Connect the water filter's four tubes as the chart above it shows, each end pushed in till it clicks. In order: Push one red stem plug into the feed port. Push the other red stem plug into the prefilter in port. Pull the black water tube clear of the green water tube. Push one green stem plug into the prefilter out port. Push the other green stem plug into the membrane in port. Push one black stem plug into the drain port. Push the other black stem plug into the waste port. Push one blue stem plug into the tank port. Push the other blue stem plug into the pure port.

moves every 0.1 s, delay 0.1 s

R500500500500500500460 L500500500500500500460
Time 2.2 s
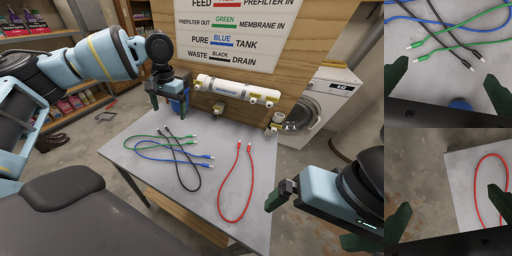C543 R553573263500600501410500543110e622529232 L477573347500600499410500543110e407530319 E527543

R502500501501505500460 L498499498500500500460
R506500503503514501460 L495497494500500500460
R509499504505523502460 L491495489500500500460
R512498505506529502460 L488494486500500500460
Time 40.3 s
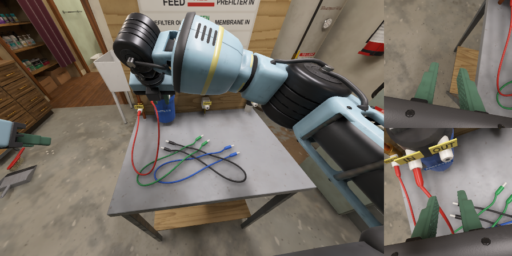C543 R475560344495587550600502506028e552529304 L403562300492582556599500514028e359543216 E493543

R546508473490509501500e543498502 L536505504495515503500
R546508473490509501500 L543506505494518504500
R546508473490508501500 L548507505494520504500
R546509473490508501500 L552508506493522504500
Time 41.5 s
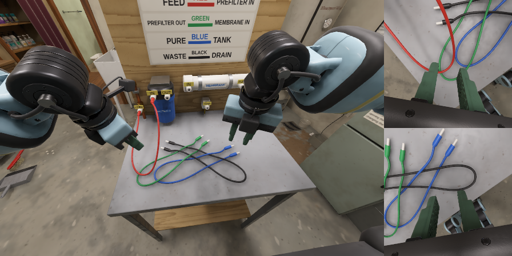C543 R536571310501599510594502467028e610531294 L463571308516595525572506431022e387545268 E493543

R523539486495505500500 L547514507494521504500
R513546493497503500500 L542523509495519503500
R505544497 L529534511496513502500
R501538499 L516541513497508501500
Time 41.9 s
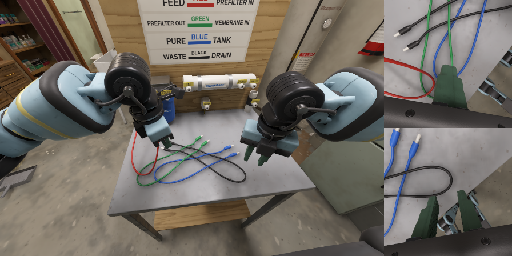C543 R547587304501600502592500460028e621540287 L484578312516598510546502411000e406547281 E493543

R500528500e501510499 L506540513
R500520501e499506500 L500535511
R500510501e499504500 L499527508
L499519505
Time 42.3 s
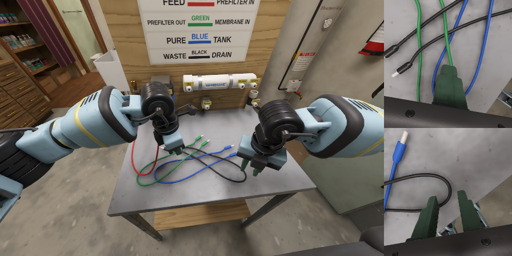C543 R547600303501600501592500460028e622546286 L488595317516599506539499408000e411555282 E493543

L499510502
L500503501
hold
L500500500
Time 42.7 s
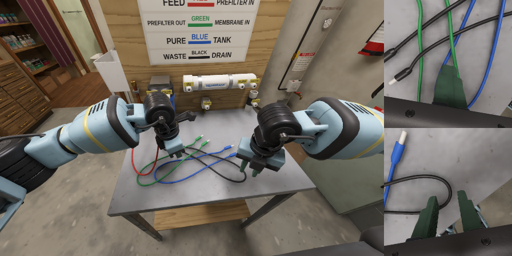C543 R547601304500600501592500460028e622546286 L488600319516599507540500408000e411558281 E493543

L498500498
L494500492499497501500
L489500485499493503500
L485500479498489504500
